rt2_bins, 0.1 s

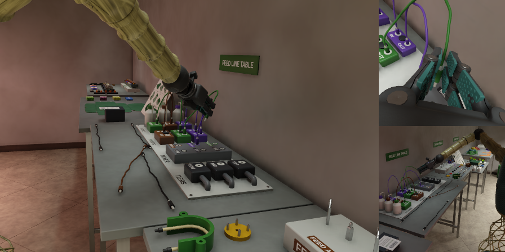R 891 -366 193, 80 32 -50, 37 -93 0, 12. Camera 214 -1279 378, 54 82 -22, 84 -54 4

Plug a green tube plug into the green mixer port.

0 138 131 124 130 122 133 231
